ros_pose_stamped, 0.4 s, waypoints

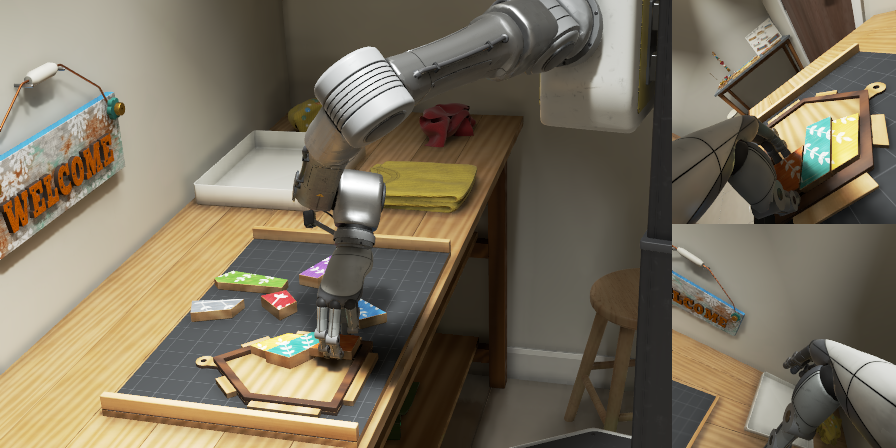R 587 61 500, 0 0 -100, 100 0 0, 104, tips 9 -10 133, 25 112 135, 7 113 135, -11 113 131. L 313 515 46, 0 0 -100, 20 -98 0, 45, tips 13 -18 134, 26 -79 135, 7 -79 135, -11 -47 60. Camera -434 1804 890, 46 -80 -40, -88 -47 -6
right_pose: {position: {x: 0.5873, y: 0.0613, z: 0.5001}, orientation: {x: 0.707, y: 0.707, z: -0.001, w: 0.000}}
right_gripper: {position: 0.1037}
right_thumb: {thumb_x: 0.0088, thumb_y: -0.0099, thumb_z: 0.1331}
right_index: {index_x: 0.0249, index_y: 0.1122, index_z: 0.1349}
right_middle: {middle_x: 0.0065, middle_y: 0.1127, middle_z: 0.1354}
right_ring: {ring_x: -0.0114, ring_y: 0.1131, ring_z: 0.1314}
left_pose: {position: {x: 0.3127, y: 0.5146, z: 0.0459}, orientation: {x: 0.995, y: 0.103, z: 0.000, w: 0.001}}
left_gripper: {position: 0.0451}
left_thumb: {thumb_x: 0.0132, thumb_y: -0.0180, thumb_z: 0.1339}
left_index: {index_x: 0.0259, index_y: -0.0794, index_z: 0.1351}
left_middle: {middle_x: 0.0071, middle_y: -0.0792, middle_z: 0.1354}
left_ring: {ring_x: -0.0111, ring_y: -0.0468, ring_z: 0.0601}

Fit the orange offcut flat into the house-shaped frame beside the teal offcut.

left_pose: {position: {x: 0.3128, y: 0.5122, z: 0.0443}, orientation: {x: 0.994, y: 0.107, z: 0.004, w: 0.002}}
left_gripper: {position: 0.0311}
left_thumb: {thumb_x: 0.0142, thumb_y: -0.0308, thumb_z: 0.1320}
left_index: {index_x: 0.0251, index_y: -0.0743, index_z: 0.1343}
left_middle: {middle_x: 0.0070, middle_y: -0.0724, middle_z: 0.1333}
left_ring: {ring_x: -0.0111, ring_y: -0.0454, ring_z: 0.0617}
